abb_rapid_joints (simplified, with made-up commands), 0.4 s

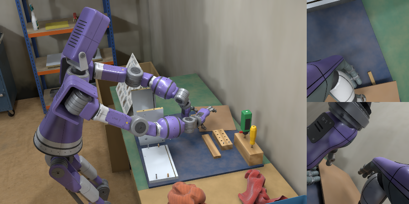R joints 69 0 -23 32 103 -25 -97, 728 8 908, 56 36 -75, 53 53 66, 96, tips 14 -5 123, 21 106 124, 4 106 125, -12 107 121. L joints 95 1 -103 35 66 -65 -122, 686 112 888, 82 30 -49, 52 -3 85, 24, tips 15 -27 124, 21 -66 125, 4 -66 125, -13 -67 122. Torso joints 481. Base. Camera 154 -1611 1999, 14 86 -49, 98 -20 -6
T_ROB_R: MoveAbsJ [68.6,-0.2,-23.0,32.0,103.0,-25.4,-96.9], v10, fine, tool0;
T_ROB_R: g_MoveTo 96.0;
T_ROB_R: Set_thumb [14.3,-5.1,123.3];
T_ROB_R: Set_index [21.5,105.9,124.1];
T_ROB_R: Set_middle [4.1,106.3,125.3];
T_ROB_R: Set_ring [-12.4,106.7,121.5];
T_ROB_L: MoveAbsJ [95.1,1.0,-103.4,35.1,66.1,-64.9,-122.1], v10, fine, tool0;
T_ROB_L: g_MoveTo 23.5;
T_ROB_L: Set_thumb [14.7,-27.4,124.2];
T_ROB_L: Set_index [20.9,-65.7,125.3];
T_ROB_L: Set_middle [4.1,-66.1,125.3];
T_ROB_L: Set_ring [-12.8,-67.4,121.6];
Set_torso [481.0];
Set_base [0.0,0.0,0.0];

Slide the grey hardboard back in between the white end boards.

T_ROB_R: MoveAbsJ [68.3,-0.6,-22.1,31.6,103.7,-25.6,-98.4], v10, fine, tool0;
T_ROB_R: g_MoveTo 95.6;
T_ROB_R: Set_thumb [19.6,-7.7,123.2];
T_ROB_R: Set_index [21.4,106.0,124.5];
T_ROB_R: Set_middle [4.2,106.7,125.2];
T_ROB_R: Set_ring [-12.3,106.6,121.5];
T_ROB_L: MoveAbsJ [94.9,0.6,-103.3,34.0,66.1,-64.6,-122.7], v20, fine, tool0;
T_ROB_L: g_MoveTo 15.6;
T_ROB_L: Set_thumb [14.7,-32.4,124.2];
T_ROB_L: Set_index [20.9,-60.7,125.2];
T_ROB_L: Set_middle [4.1,-61.1,125.3];
T_ROB_L: Set_ring [-12.1,-67.4,121.8];
